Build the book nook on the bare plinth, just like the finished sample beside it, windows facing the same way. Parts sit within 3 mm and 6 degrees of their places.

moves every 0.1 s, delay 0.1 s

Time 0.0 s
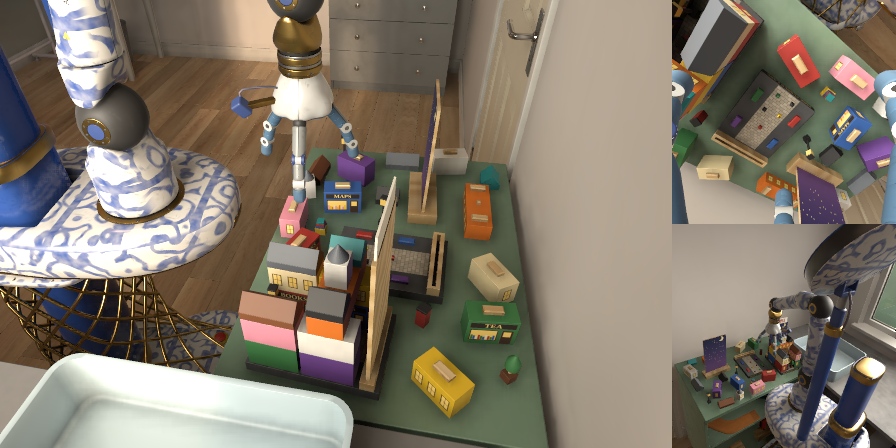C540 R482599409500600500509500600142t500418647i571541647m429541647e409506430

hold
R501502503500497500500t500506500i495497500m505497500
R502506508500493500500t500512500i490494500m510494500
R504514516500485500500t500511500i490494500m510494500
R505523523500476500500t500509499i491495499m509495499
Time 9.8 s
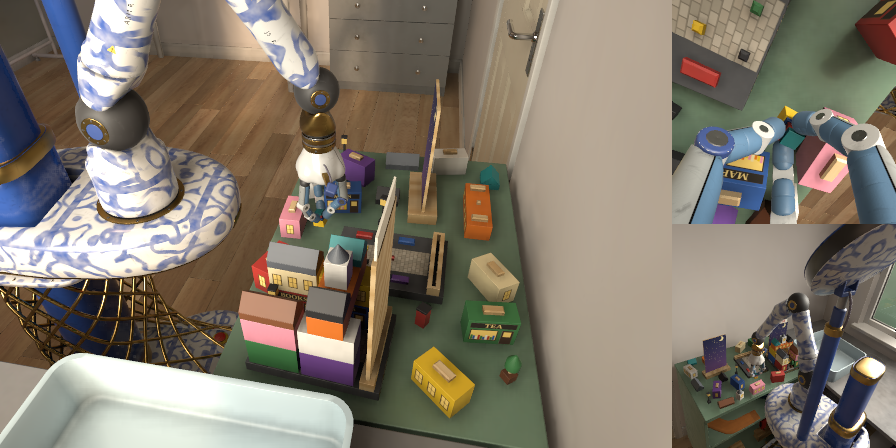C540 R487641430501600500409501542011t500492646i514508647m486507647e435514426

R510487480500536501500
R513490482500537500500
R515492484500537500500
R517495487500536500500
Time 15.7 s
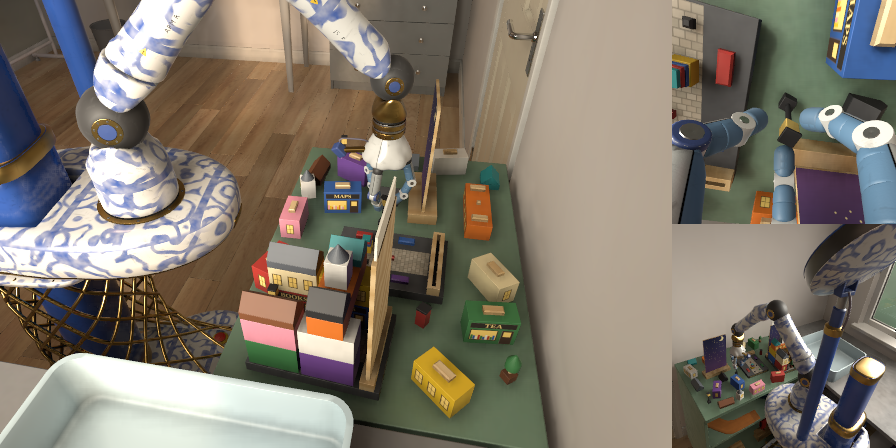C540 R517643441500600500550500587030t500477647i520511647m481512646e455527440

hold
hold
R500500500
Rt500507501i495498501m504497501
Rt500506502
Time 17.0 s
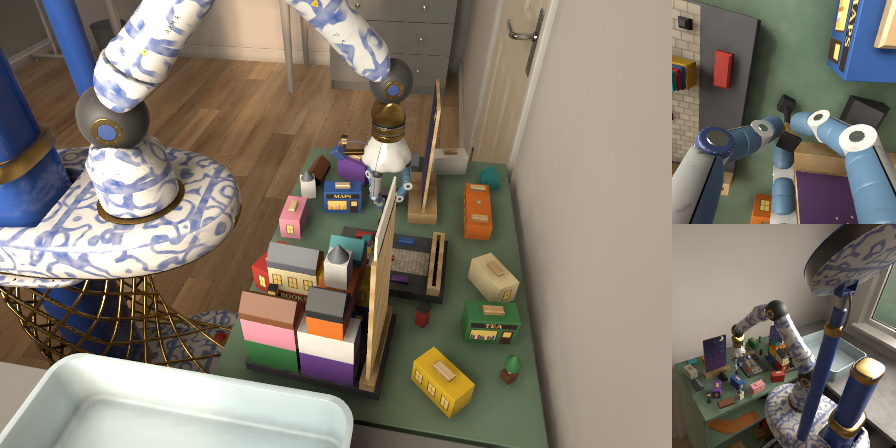C540 R517643441500600500550500587009t500491647i513506647m487507647e456527440

Rt500505498i493497496m508497497
Ri492498496m508497496
hold
R500499500
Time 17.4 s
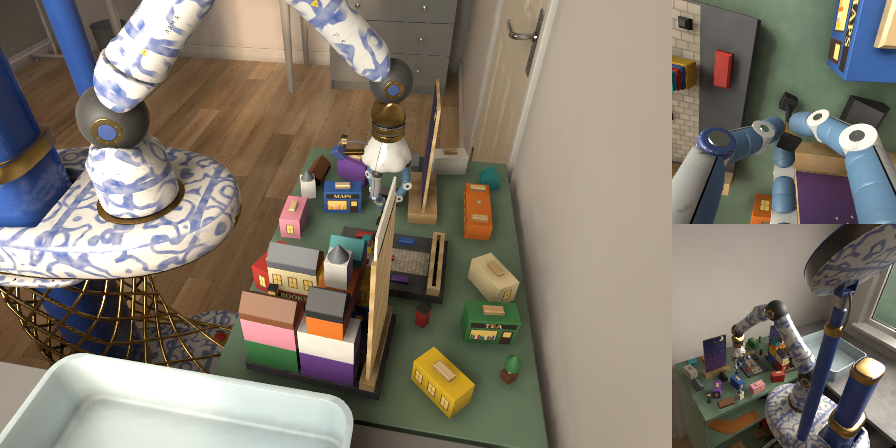C540 R517643441500600500550500587008t500492647i513506646m488507647e456527440

R500493499
R498486497500499500500
R490478489500496500500
R481473480500493500500
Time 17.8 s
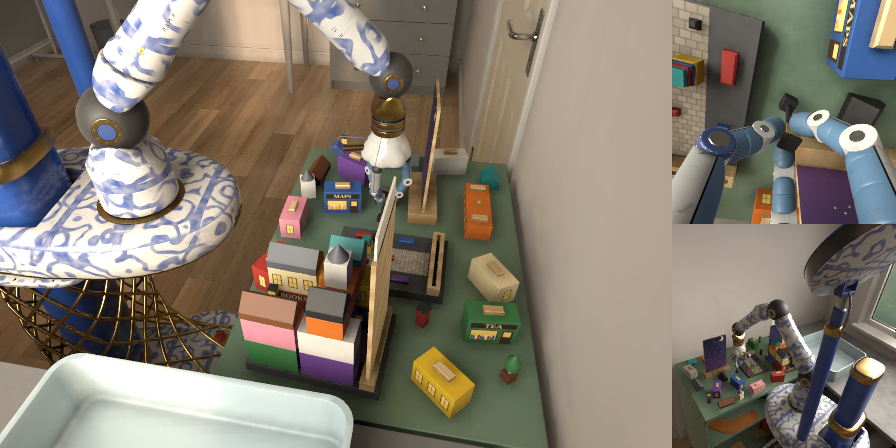C540 R515638439500600500547500588008t500492647i513507646m488507647e452524439

R473475470500490500500
R468482464500487500500
R468491465500487500500
R472499470499489501500
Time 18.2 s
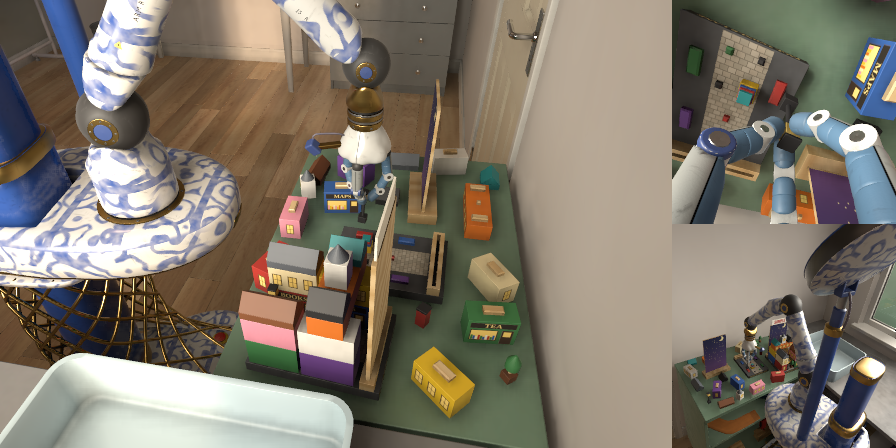C540 R503630426501600501532499595008t500492647i513507646m488507647e439515432

R482506480499493501500
R492509490500496501500
R498506497
hold
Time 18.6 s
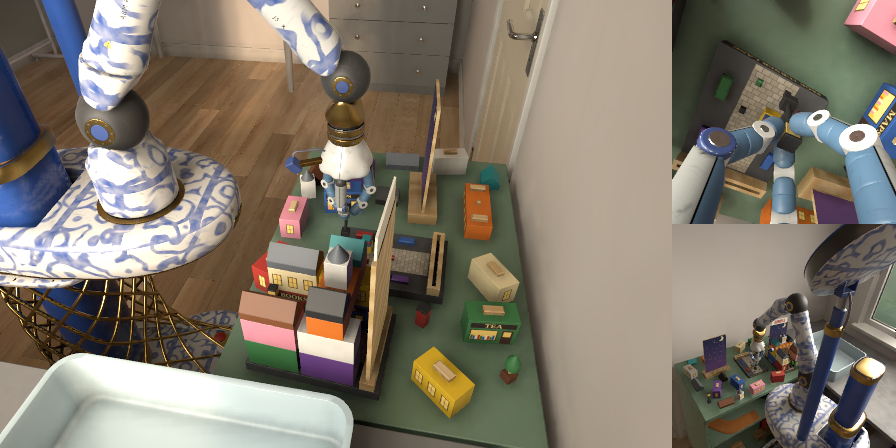C540 R497633420500600500525500597008t500492647i513507646m488507647e438515429

hold
R499505500499503497500
R498510501499504495500
R498510501
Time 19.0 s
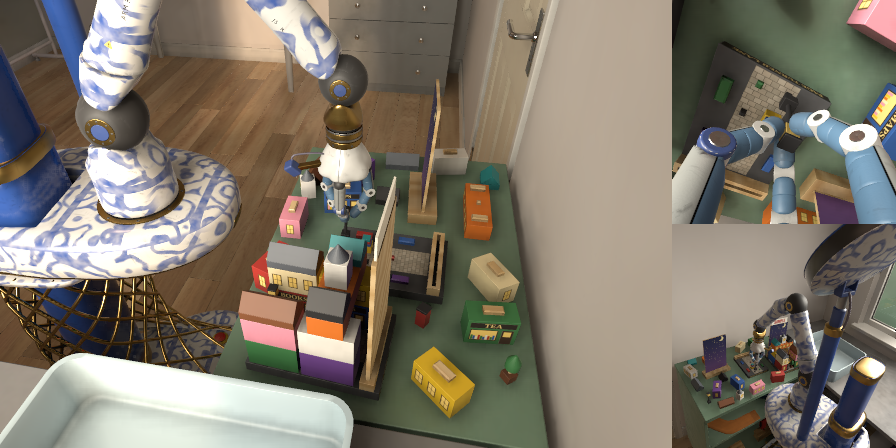C540 R497636421504600499528500596008t500492647i513507646m488507647e438515430

R500508500500501499500
R501507500
R500506500
R499504500
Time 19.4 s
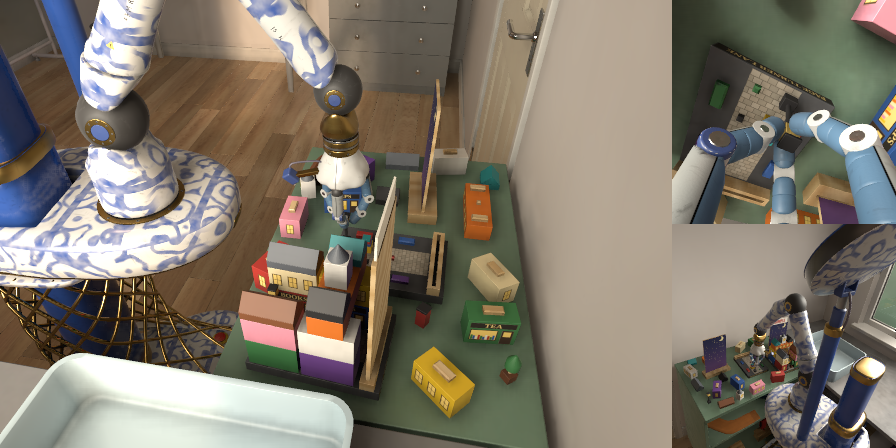C540 R497638420504600499528499596008t500492647i513507646m488507647e440516430

hold
R500500500
hold
Rt500499500i499500500m500500499
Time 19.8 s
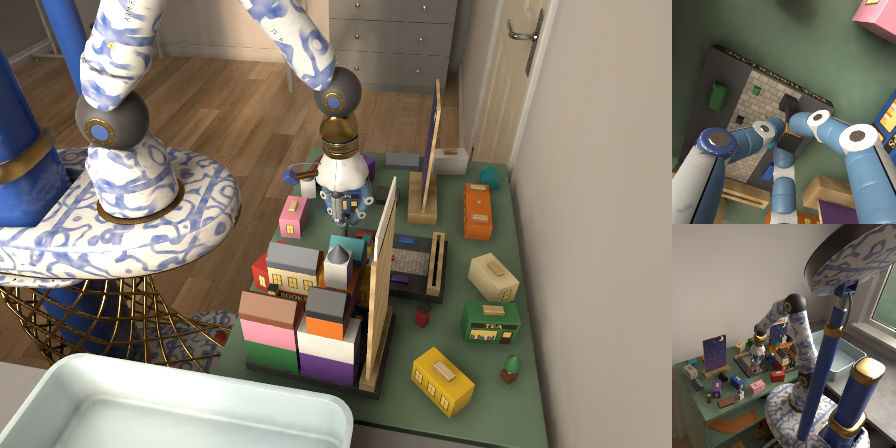C540 R497639420505600499528499596009t500492647i513507647m487507647e440516430

Rt500499500m500499500
Ri501500500m501500500
Rt500499500i501501500m500501500
Rt500499500i502501500m499501500
Rt500498500i502502500m498502500
